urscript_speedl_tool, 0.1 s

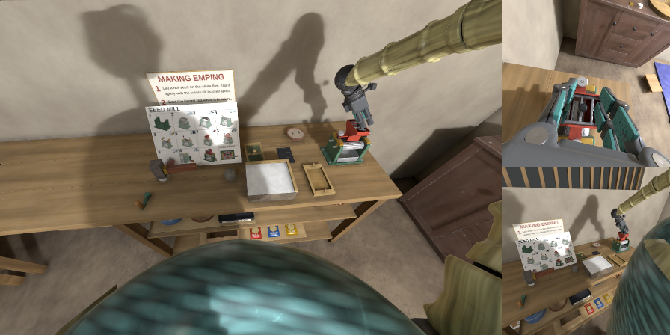R 510 443 652, 64 76 -4, -5 -2 -100, 42. Camera 675, 0 77 64, 100 0 0

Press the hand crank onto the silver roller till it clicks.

speedl(in_tool([0.026, 0.011, -0.065, 0.01, 0.00, -0.06]), a=5)
rq_move(160)
